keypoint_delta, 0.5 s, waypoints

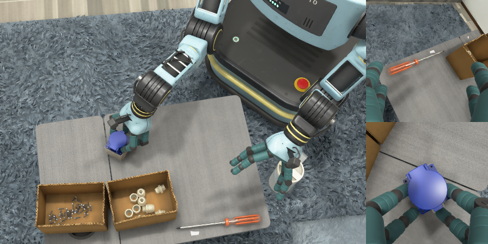R -96 1318 484, -35 91 -23, -55 0 84, 38, tips 19 -27 131, 19 28 132, -19 20 130, -19 -20 129. L 235 1207 345, -52 66 -54, -85 -38 36, 112, tips 19 66 131, 19 -66 131, -19 -66 131, -19 66 131. Camera 1632, 4 93 37, 100 -5 0

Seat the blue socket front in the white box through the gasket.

R500500501511499481488499517t500489500i500510499m500516501r500484501 L500500500
